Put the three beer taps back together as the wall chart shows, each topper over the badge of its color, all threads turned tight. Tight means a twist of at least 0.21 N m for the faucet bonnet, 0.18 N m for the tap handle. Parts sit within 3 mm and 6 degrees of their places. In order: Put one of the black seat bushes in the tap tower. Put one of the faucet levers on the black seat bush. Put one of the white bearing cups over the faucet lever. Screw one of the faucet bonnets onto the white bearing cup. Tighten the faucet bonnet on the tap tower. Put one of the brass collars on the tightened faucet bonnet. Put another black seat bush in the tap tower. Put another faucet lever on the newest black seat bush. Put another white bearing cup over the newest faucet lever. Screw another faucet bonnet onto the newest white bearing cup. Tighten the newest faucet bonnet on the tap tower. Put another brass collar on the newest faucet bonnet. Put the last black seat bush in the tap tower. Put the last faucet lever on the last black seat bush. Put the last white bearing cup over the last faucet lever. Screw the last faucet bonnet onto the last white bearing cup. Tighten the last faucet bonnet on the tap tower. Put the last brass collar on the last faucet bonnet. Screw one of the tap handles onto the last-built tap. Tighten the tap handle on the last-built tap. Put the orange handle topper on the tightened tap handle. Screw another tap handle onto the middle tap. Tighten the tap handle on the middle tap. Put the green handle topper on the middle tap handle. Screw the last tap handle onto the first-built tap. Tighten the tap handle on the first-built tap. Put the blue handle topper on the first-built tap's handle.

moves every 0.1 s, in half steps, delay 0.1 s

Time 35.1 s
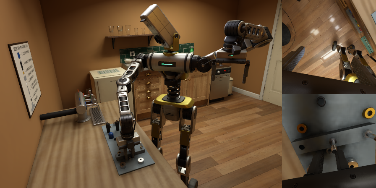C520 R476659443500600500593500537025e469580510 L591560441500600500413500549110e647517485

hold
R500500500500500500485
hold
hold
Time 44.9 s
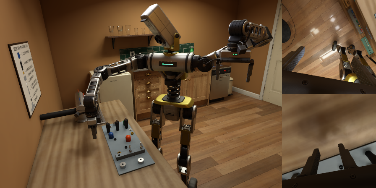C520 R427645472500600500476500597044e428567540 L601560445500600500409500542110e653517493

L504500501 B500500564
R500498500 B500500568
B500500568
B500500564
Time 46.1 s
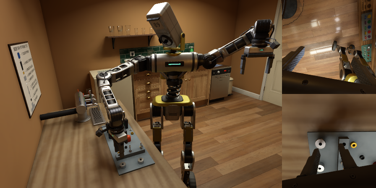C520 R464645434500600500444500583044e442567499 L638560469500600500400500507110e669517533

hold
hold
R506504490
R514508478
R518510473
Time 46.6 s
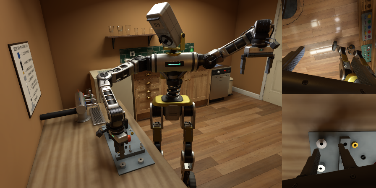C520 R466646432500600500444500583044e444568497 L638560469500600500400500507110e669517533

R515510476
R509506487
R504500495
hold
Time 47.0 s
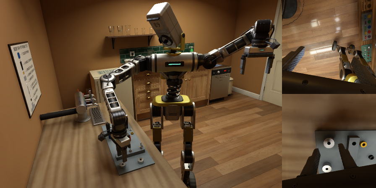C520 R468647429500600500444500583044e448569494 L638560469500600500400500507110e669517533

hold
R498516499
R498532499
R498542499
R500544500
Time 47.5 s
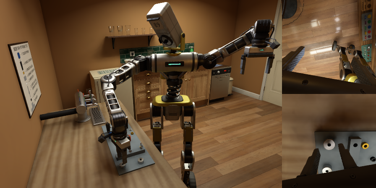C520 R468650428500600500444500583044e449571494 L638560469500600500400500507110e669517533

R499538502
R499530502
R498516499
hold
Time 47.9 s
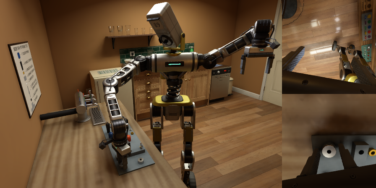C520 R468659429500600500444500583044e452576493 L638560469500600500400500507110e669517533

hold
hold
R500500500
hold
hold
R501500498
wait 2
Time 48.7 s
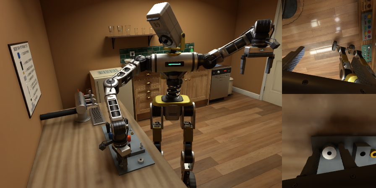C520 R468659428500600500444500583044e452576492 L638560469500600500400500507110e669517533

hold
R500500500500498500460
R499500502500498500460
R499500502500500500464
hold
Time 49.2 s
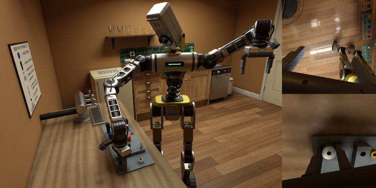C520 R468659428500600500443500582031e452576493 L638560469500600500400500507110e669517533

R500500500
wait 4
R499486502500498500500
R496470505500496500500
R486450520500496500500
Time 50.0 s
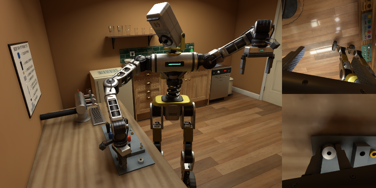C520 R468657428500600500443500582031e450574493 L638560469500600500400500507110e669517533

R474436540500496500500
R458432564500496500500
R450436581501494498500
R443440588501494498500
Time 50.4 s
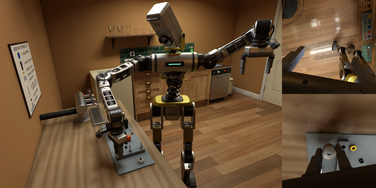C520 R461644439500600499440501580031e435565506 L638560469500600500400500507110e669517533

R441444591503496500500
R441448591503496500500
R441448591501494498500
R441446591
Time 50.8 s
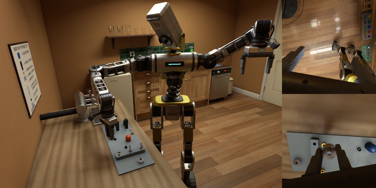C520 R448631459500600500437500578031e423559528 L638560469500600500400500507110e669517533

R441446591502496501500
R439444590502494501500
R441444589
R443442588501496498500
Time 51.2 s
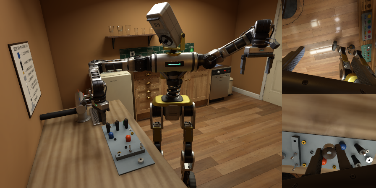C520 R434619479500600499434500575031e420555552 L638560469500600500400500507110e669517533

R443440588501494498500
R443436586500494500500e516502592
R444436584502496501500e519508579
R449440575502496501500e522512563
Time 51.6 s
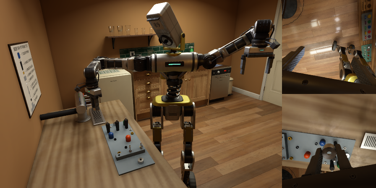C520 R422606498500600499431501573031e423555573 L638560469500600500400500507110e669518533

R458446562501496498500e517506548
R471462544501496498500
R482478524502496501500
R491490511502496501500
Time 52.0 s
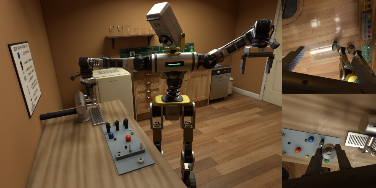C520 R414595510500600500429501570031e426556580 L638560469500600500400500507110e669517533

R497496503
hold
hold
B500500499
B500500489
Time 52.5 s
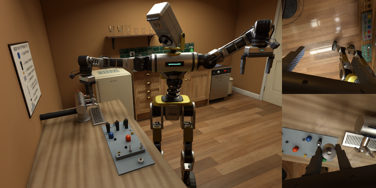C520 R413594511500600500428500569031e426555580 L638560469500600500400500507110e669517533

B500500473
R499500502 L498500499 B500500456
R498500503 B500500445
L498500499 B500500441
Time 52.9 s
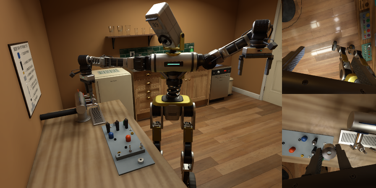C520 R409594525500600500435500576031e430555595 L628560461500600500401500517110e665517519

B500500444
L500500500 B500500454
B500500471
R501500498 L502500501 B500500489
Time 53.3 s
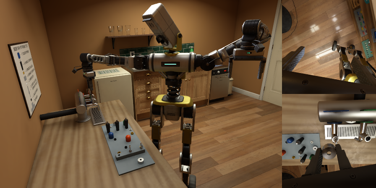C520 R406595548500600500448500585031e436555612 L612560450500600500405500532110e658517503

R502500496
L502500501
hold
hold
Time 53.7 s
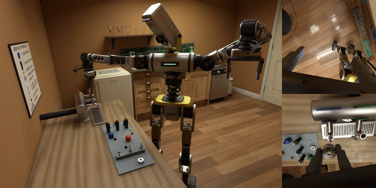C520 R406595548500600500449500586031e436555612 L611560450500600500406500533110e658517503

hold
R500502500
R499512502
R499524502
R496534503
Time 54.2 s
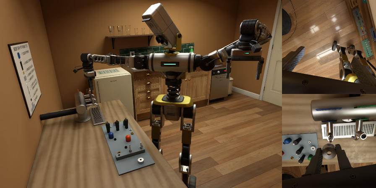C520 R406596549500600500449500586031e436555612 L611560450500600500406500533110e658517503

R496540503
R496542503
R496540503
R499532502
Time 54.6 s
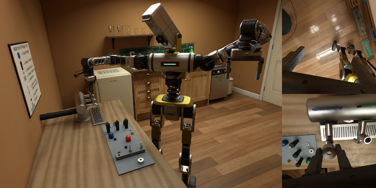C520 R405605549500600500449500586031e437555613 L611560450500600500406500533110e658517503

R500524500
R500512500
hold
hold
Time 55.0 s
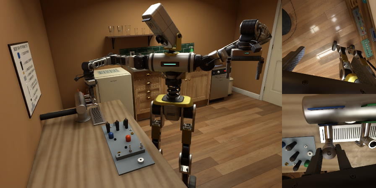C520 R405610549500600500449500586031e437555614 L611560450500600500406500533110e658517503

R500508500
R503518499e501504498
R503520499e502510501
R500516500e500504500
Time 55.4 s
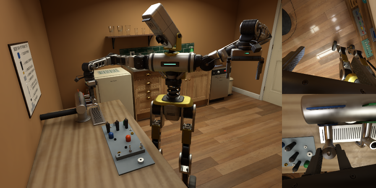C520 R405612549500600500449500586031e437555614 L611560450500600500406500533110e658517503

R498510499
hold
hold
R498506499
R498504499
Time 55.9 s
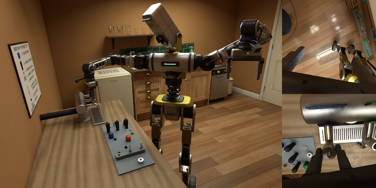C520 R405613549500600500449500586031e437555613 L612560450500600500406500533110e658517503

R498502499
R501502498
R503502499
R504502502
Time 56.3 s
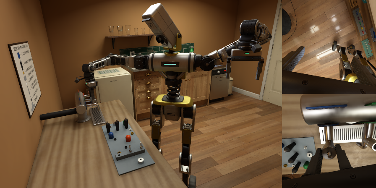C520 R405613549500600500449500586031e437555613 L611560450500600500406500533110e658517503

R501502503
R500502504
R496502503
hold
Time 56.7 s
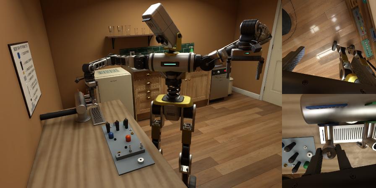C520 R405613549500600500449500586031e437555614 L612560450500600500406500533110e658517503

R496502498
R497502496
R499504497
R502504501
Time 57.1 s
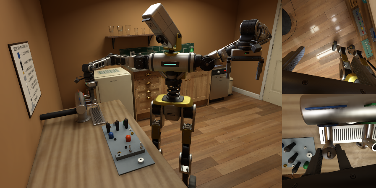C520 R404613549500600500449500586031e437555613 L611560450500600500406500533110e658517503

R502504501
hold
hold
R502502501500550500500
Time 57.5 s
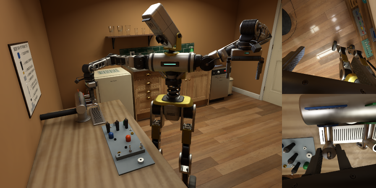C520 R405614549500600500449500586031e437555613 L611560450500600500406500533110e658517503

R502502501500600500500e502504501
R502502501500616500500
R503502499500618500500
R503502499500618500500e501506498
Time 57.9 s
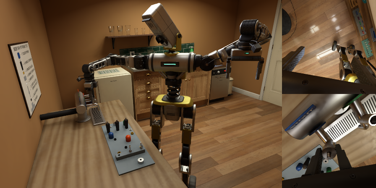C520 R405614550500600500527500596031e437555614 L611560450500600500406500533110e658517503

R503502499500618500500
R503502499500618500500
R503502499500618500500e499502497
R501502498500618500500
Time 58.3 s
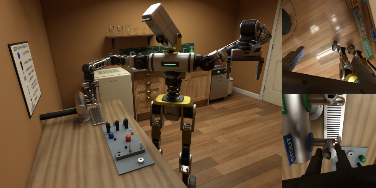C520 R405614550500600500592500540031e437556614 L611560450500600500406500533110e658517503

R502502496500618500500
R502502496500620500500e502506501
R500502496500620500500
R499502497500618500500
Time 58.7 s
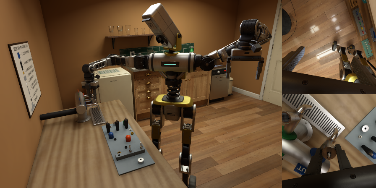C520 R405614550500600500588500453031e437556614 L611559450500600500406500533110e658517503

R499502497499618502500e499502497
R499502497499618502500
R499500497500618500500
R499500497500618500500e499504497
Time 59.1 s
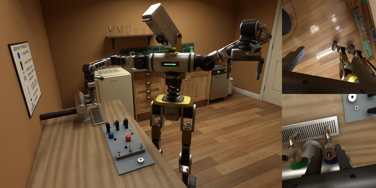C520 R405614549500600500519500402031e437556614 L611560450500600500406500533110e658517503

R499500497500618500500
R498500499502618501500e500506500
R498500499502618501500
R498500499500618500500
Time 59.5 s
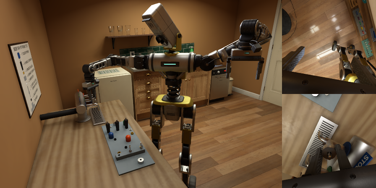C520 R405614549500600500435500424031e437557614 L611560450500600500406500533110e658517503

R498500499500618500500e500500500
R500500500500618500500
R500500500500610500500e499504497
R500500500500568500500
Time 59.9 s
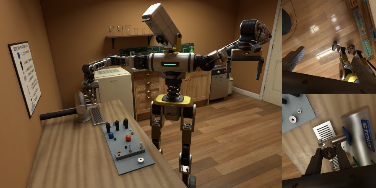C520 R405614549500600500400500501031e437557614 L611560450500600500406500533110e658517503

hold
hold
R500500500500500500500
R500500500501500498510
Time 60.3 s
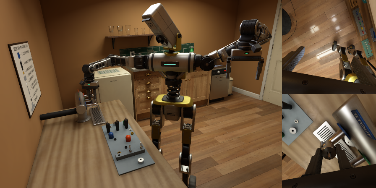C520 R405614549500600500401500511031e437557614 L611560450500600500406500533110e658517503

R500500500500500500508
hold
hold
R500500500500492500500
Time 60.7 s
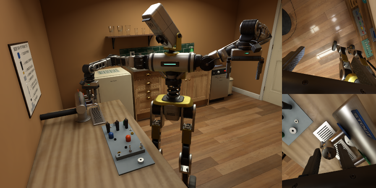C520 R405614549500600500401500511039e437557614 L611560450500600500406500533110e658517503

R500500500500452500500
R499500502500406500500e500498500
R501500503500386500500
R502500501500384500500e499502497
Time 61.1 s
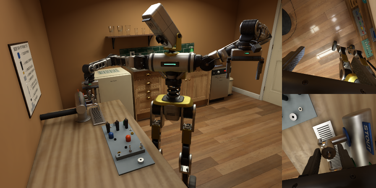C520 R405614549500600500411500454039e438556614 L611560450500600500406500533110e658517503

R500500500500382500500
R500500500500382500500e499502497
R500500500500382500500
R500500500500382500500
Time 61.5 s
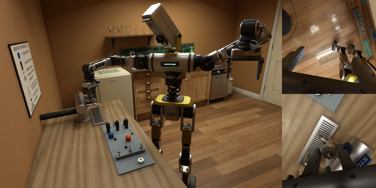C520 R405614549500600500480500402039e437556614 L611559450500600500406500533110e658517503

R500502500500382500500e500498500
R501500498500384500500
R500500500500384500500e499504497
R500500500500382500500
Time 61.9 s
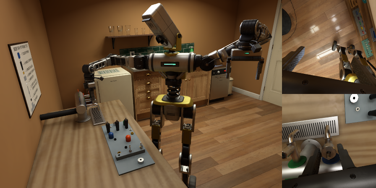C520 R405614549500600500564500423039e437556613 L611560450500600500406500533110e658517503

R500500500500382500500
R500500500500382500500e502500501
R500500500498382499500
R500500500498384499500e503502504
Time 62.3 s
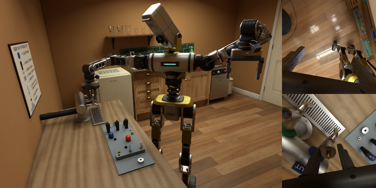C520 R405614549500600500600500502039e437556614 L611560450500600500406500533110e658517503

R500500500500384500500
R500500500500382500500e500500500
R500500500500382500500
R500500500500382500500e502502501
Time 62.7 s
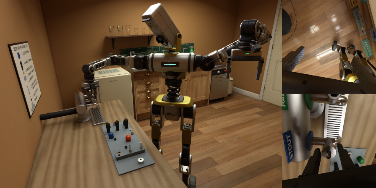C520 R405614549500600500561500579039e437555614 L611560450500600500406500533110e658517503

R500500500500382500500
R500500500500382500500
R500500500500382500500e499500497
R500500500500392500500
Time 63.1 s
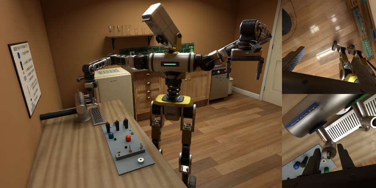C520 R405614549500600500487500599039e437555614 L611560450500600500406500533110e658517503

R500500500500432500500
hold
hold
hold
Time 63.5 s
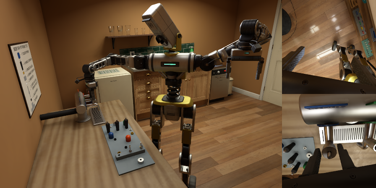C520 R405614549500600500449500586039e437555614 L611560450500600500406500533110e658517503

R500500500500500500461
hold
hold
hold
R500500500500526500500
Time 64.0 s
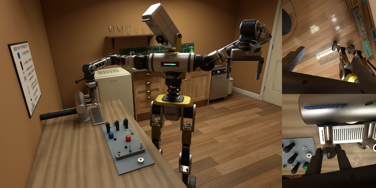C520 R405614549500600500449500586031e437555614 L611560450500600500406500533110e658517503

R500500500500574500500e501504498
R501500498500606500500
R501500498500616500500e502506501
R501500498500618500500
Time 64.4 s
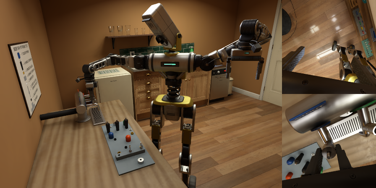C520 R405614549500600500505500600031e437555614 L611560450500600500406500533110e658517503

R501500498500618500500
R500500500500618500500e499502497
R501500498500618500500
R501500498500618500500e499504497
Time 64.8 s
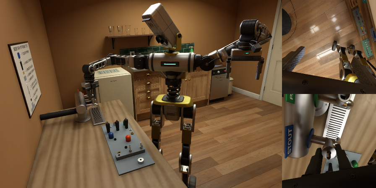C520 R405614549500600500581500559031e437555614 L611560450500600500406500533110e658517503

R501500498500618500500
R501500498500618500500e500502500
R501500498500618500500
R501500498500618500500e499504497
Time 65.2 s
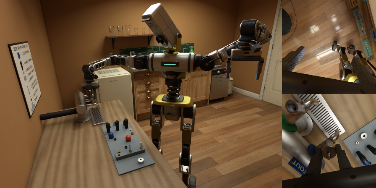C520 R405614549500600500596500473031e437556614 L611560450500600500406500533110e658517503

R501500498500616500500
R501500498500616500500e499504497
R500500500500618500500
R500500500500618500500
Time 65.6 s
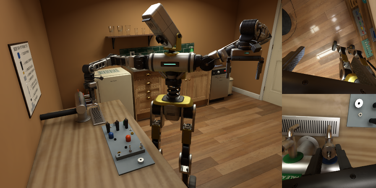C520 R405614549500600500540500408031e437556614 L611559450500600500406500533110e658517503

R501500498500618500500e499504497
R501500498500618500500
R501500498500618500500e500502500
R500500500500618500500
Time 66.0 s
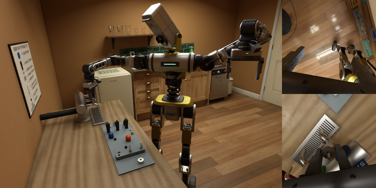C520 R405614549500600500464500407031e437556614 L611560450500600500406500533110e658517503

R500500500500618500500e499502497
R500500500500618500500
R501500498500618500500e499506497
R501500498500590500500
